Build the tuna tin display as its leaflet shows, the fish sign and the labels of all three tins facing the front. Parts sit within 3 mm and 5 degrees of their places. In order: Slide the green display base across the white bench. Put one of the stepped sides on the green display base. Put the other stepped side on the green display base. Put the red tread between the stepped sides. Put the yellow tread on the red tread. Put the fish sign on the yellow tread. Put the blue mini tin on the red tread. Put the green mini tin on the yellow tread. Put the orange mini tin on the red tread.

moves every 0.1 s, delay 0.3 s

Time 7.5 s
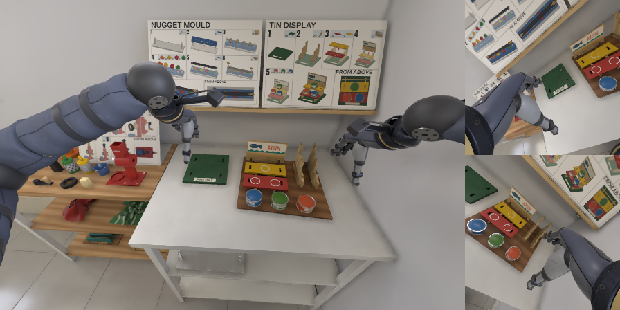C539 R580583337500600500502500600096t515488623i521606624m504606625r487607622l472604602e626517248 L473573347500600500498500400096t515512623i521394624m504394625r487393622l472396602e399552299 E501538

hold
B495500503
B482500509
B468500516
B463499519
B469500516
B483500508
B496500506
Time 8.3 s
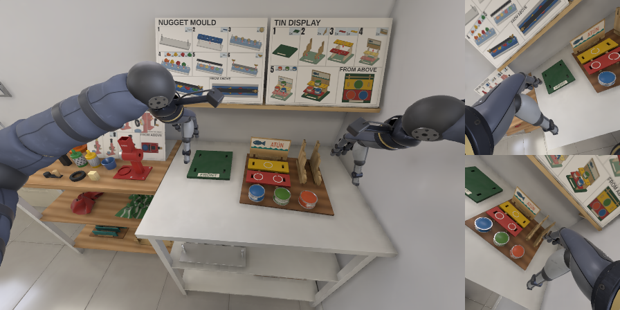C539 R579583336500600499502501600096t515488623i521606624m504606625r487607622l472604602e626516248 L472573346500600499498499400096t515512623i521394624m504394625r487393622l472396602e400552301 E501538

B501500515
B501500527
R497498498 L497499497 B500500539
B500500550
L496498497 B500500559
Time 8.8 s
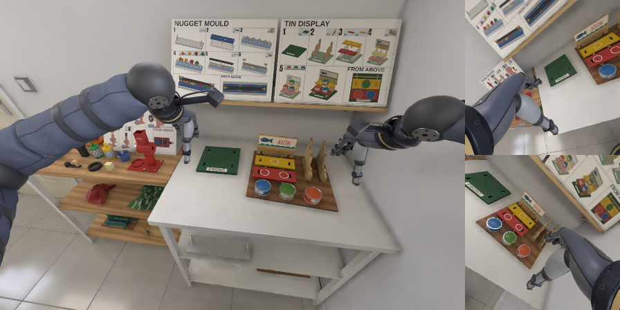C539 R579583336500600499502501600096t515488623i521606624m504606625r487607622l472604602e626516245 L472573346500600499498499400096t515512623i521394624m504394625r487393622l472396602e399552299 E501538

R499501502 B500500566
B500500572
B500500577
B500500580
R498498498 L498499497 B500500580
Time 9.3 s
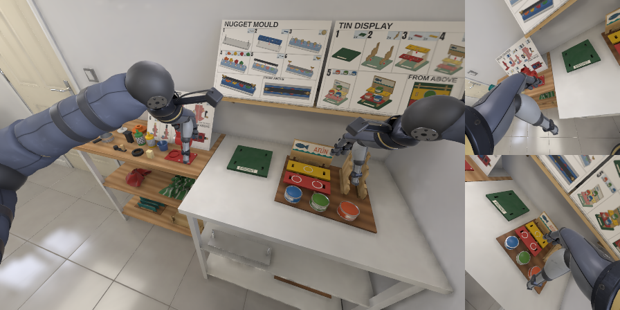C539 R579583337500600500502500600096t515488623i521606624m504606625r487607622l472604602e627516245 L472573347500600500498500400096t515512623i521394624m504394625r487393622l472396602e401552301 E501538

B500500579
B500500575
B500500570
B500500564
B500500556
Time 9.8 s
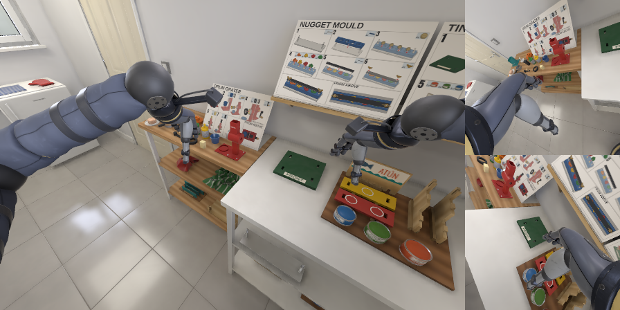C539 R579583337500600500502500600096t515488623i521606624m504606625r487607622l472604602e627516245 L472573347500600500498500400096t515512623i521394624m504394625r487393622l472396602e401552302 E501538

B500500546
L501500500 B500500535
R502500499 B500500523
R503500499 L503500500 B500500511
B506500503
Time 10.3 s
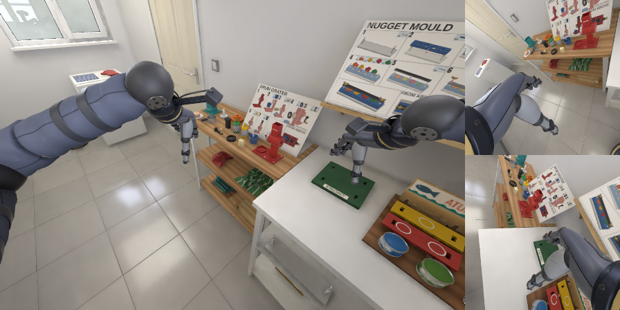C539 R579583337500600500502500600096t515488623i521606624m504606625r487607622l472604602e627516247 L472573347500600500498500400096t515512623i521394624m504394625r487393622l472396602e400552300 E501538

B519500500
B534500499
B547500499
R500504507 B554500499
B555500500
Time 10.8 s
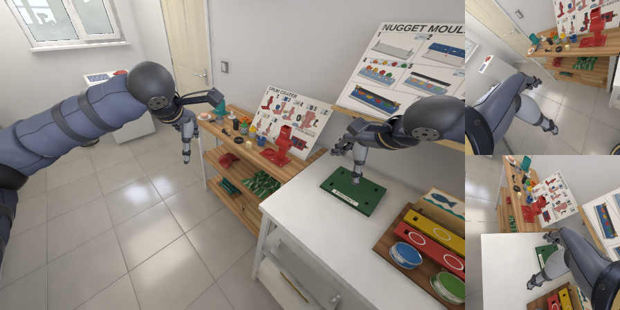C538 R579582337500600501502499600096t515488623i521606624m504606625r487607622l472604602e626517249 L472572347500600501498501400096t515512623i521394624m504394625r487393622l472396602e399552300 E501538

B549500500
B538500500
L500497495 B522500500
B508500496
B500500485
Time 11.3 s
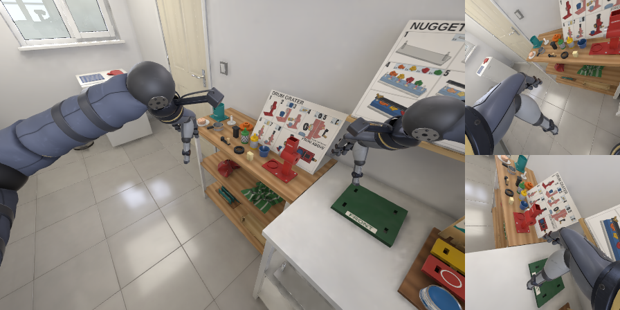C539 R580583336500600499502501600096t515488623i521606624m504606625r487607622l472604602e626517245 L472573346500600499498499400096t515512623i521394624m504394625r487393622l472396602e399552296 E501538

B499500468
R502499498 L503499499 B499500452
R503501501 B500500440
B500500433
B500500431
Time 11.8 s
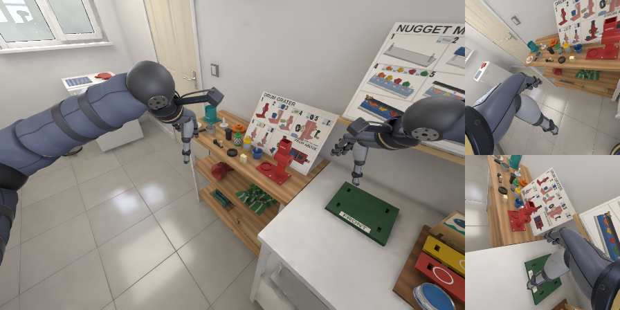C539 R580582337500600500502500600096t515488623i521606624m504606625r487607622l472604602e626517252 L473572347500600500498500400096t515512623i521394624m504394625r487393622l472396602e398552298 E501538

R500499498 L500499498 B500500435
B500500444
B500500457
L498501501 B500500473
R498500501
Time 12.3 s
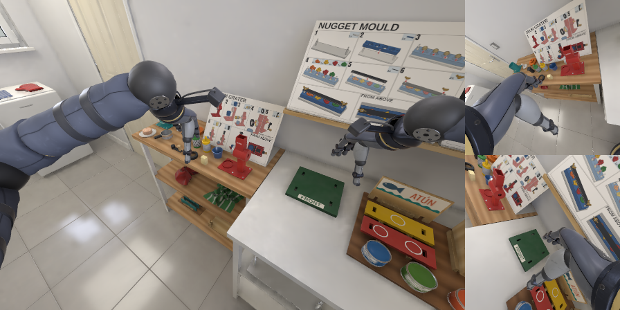C539 R580583336500600500502500600096t515488623i521606624m504606625r487607622l472604602e625517251 L473572347500600500498500400096t515512623i521394624m504394625r487393622l472396602e397552298 E501538

R497499501 L496500499
R497499500
hold
hold
hold
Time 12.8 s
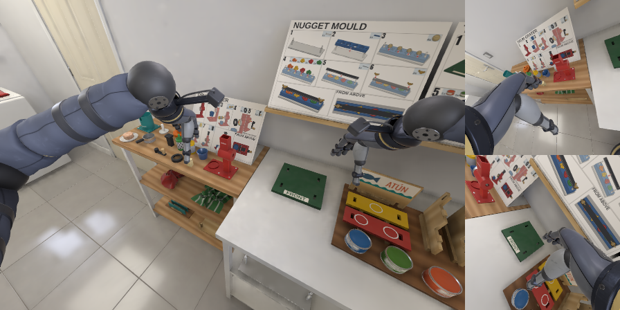C539 R580583337500600500502500600096t515488623i521606624m504606625r487607622l472604602e626517248 L472573347500600500498500400096t515512623i521394624m504394625r487393622l472396602e399552299 E501538

E496500
E477503
E446507
E412511
E386514
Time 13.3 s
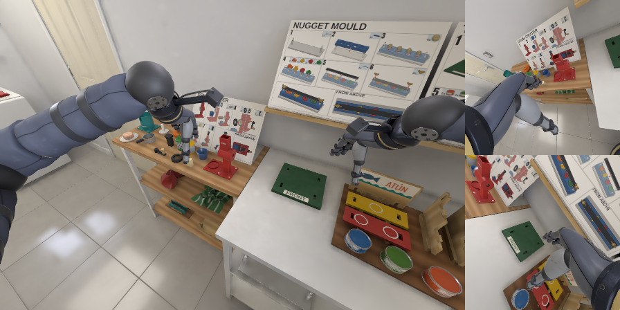C539 R579583337500600500501500600096t515488623i521606624m504606625r487607622l472604602e626517249 L471573346500600500499500400096t515512623i521394624m504394625r487393622l472396602e398552298 E500538

E374515
E379514
E402512
E437508
hold
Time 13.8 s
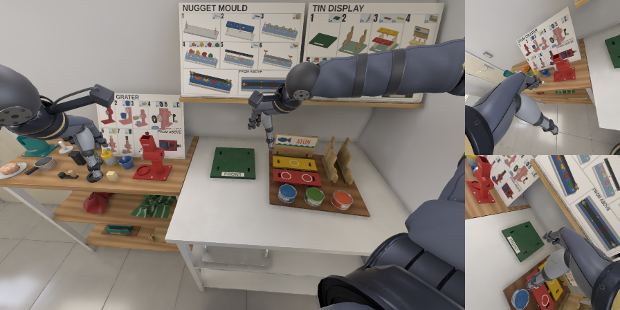C542 R514581361500600500453500588096t515488623i521606624m504606625r487607622l472604602e598515307 L416571318500600500547500412096t515512623i521394624m504394625r487393622l472396602e375550240 E471542

hold
hold
hold
hold
hold
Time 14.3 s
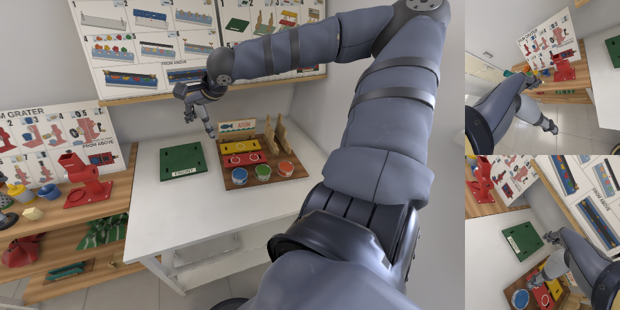C544 R476580360500600500430500571096t515488623i521606624m504606625r487607622l472604602e571514332 L394570291500600500570500429096t515512623i521394624m504394625r487393622l472396602e376549205 E455544

hold
R501500501
R504501504501500501500
R509502508502501501500
R514504511503502502500
R518506514503502502500e520524501
R521509516504502503500
R522513517505501503500
R521516516505501504500
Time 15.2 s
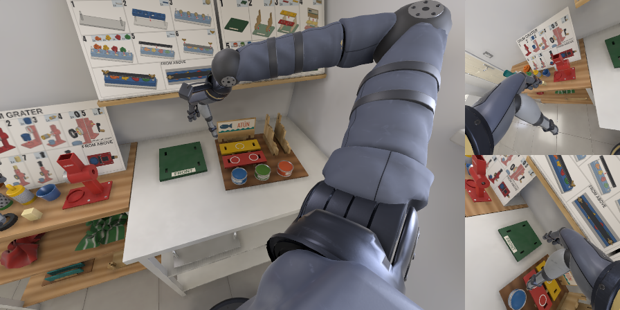C544 R479581363498600503431497572096t515488623i521606624m504606625r487607622l472604602e575518332 L393570291500600500570500429096t515512623i521394624m504394625r487393622l472396602e376549205 E455544

R518519513505501504500
R514522510505501504500
R508524506506500504500
R501524502506499505500e509557495
R495523498505499505500e502557495
